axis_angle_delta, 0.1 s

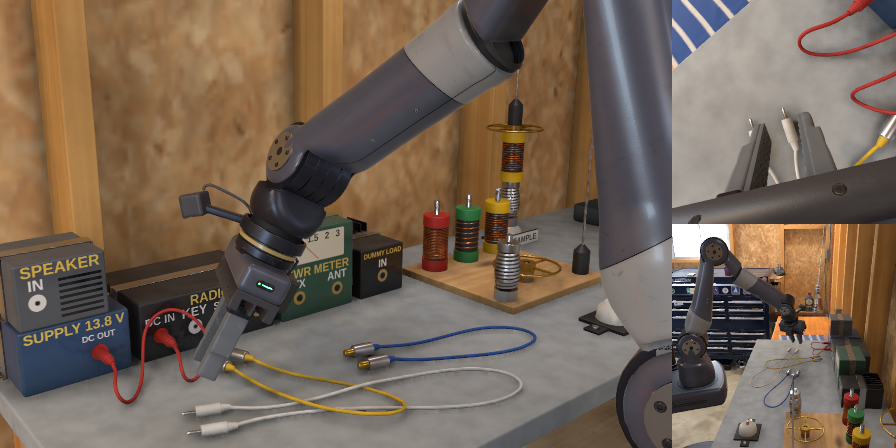R 513 42 923, 34 34 -88, 71 -70 0, 27. Camera 42 581 1256, 49 -83 -26, -86 -51 0

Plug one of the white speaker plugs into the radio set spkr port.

position: -0.1 -0.2 -0.3; rotation: -0.18 0.26 0.95 1.6
